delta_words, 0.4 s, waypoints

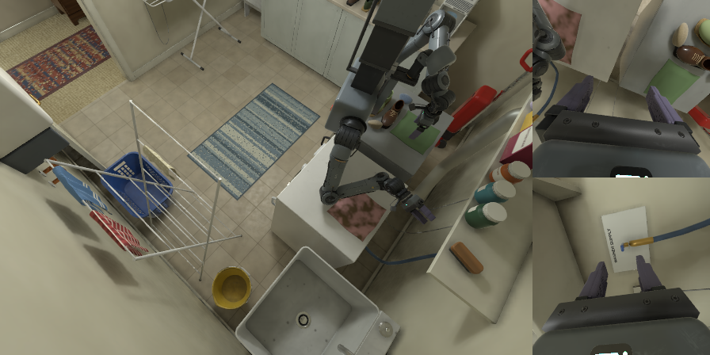R 804 1177 317, 59 0 -81, 1 100 0, 52. L 766 1041 734, 0 100 0, 46 0 89, 94. Base. Camera 2282, 3 91 41, 100 -3 0

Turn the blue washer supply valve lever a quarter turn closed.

R left 1 down 1 tipaway 0 L right 0 B500500500
